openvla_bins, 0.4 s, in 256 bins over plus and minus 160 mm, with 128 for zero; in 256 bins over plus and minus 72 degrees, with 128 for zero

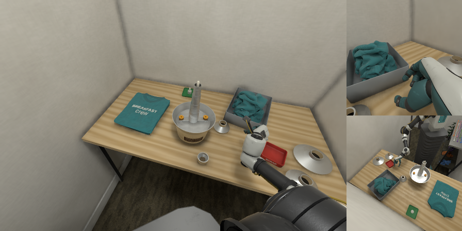R 413 74 800, -3 2 100, 95 -31 3, 23, tips 15 20 125, 15 73 125, 6 43 74, -10 40 66, -21 39 59. Base. Head -23 46. Camera 750, 0 -70 -72

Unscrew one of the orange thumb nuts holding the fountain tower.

88 109 113 122 121 104 60 128 128 128 128 128 128 128 128 128 128 128 128 128 128 128 128 128 128 128 128
